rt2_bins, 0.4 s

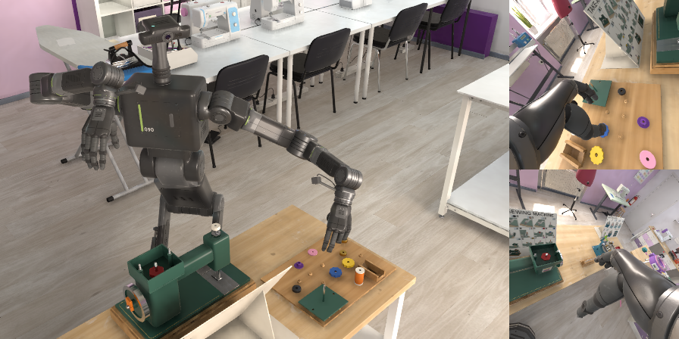R 504 9 537, 0 0 -100, 100 0 0, 96, tips 15 -12 123, 21 106 124, 4 106 125, -13 107 122, -28 104 102. L 327 640 160, -1 -19 -98, -100 -1 1, 52, tips 15 -13 124, 24 -81 126, 6 -81 125, -10 -40 66, -21 -39 59. Base. Camera 1712 638 1280, -84 -15 -52, -17 99 -1

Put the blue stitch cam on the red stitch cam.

0 128 128 128 128 128 128 0 128 128 128 128 128 128 128 128 128 128 128 128 128 128 128 120 152 67 160 126 124 115 128 128 128 128 128 128 128 128 128 128 128 128 128 128 128 128 128 128
